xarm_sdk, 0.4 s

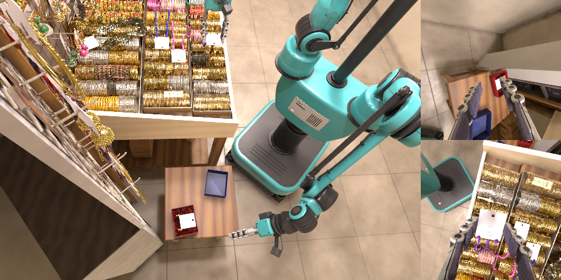R 295 -436 953, 9 11 -99, 75 -67 -1, 54. L 711 80 662, 52 -39 -76, 61 -46 65, 41. Camera 896 -23 1617, -38 -21 -90, -65 75 10
right.set_servo_cartesian([295.4, -436.5, 953.1, -179.7, -8.3, 48.2])
right.set_gripper_position(397)
left.set_servo_cartesian([711.4, 79.6, 662.1, 139.7, 0.1, 53.1])
left.set_gripper_position(297)

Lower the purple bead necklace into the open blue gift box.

right.set_servo_cartesian([328.0, -392.0, 1038.6, -179.0, -9.6, 59.4])
right.set_gripper_position(326)
left.set_servo_cartesian([711.5, 98.7, 662.1, 139.9, 0.0, 53.2])
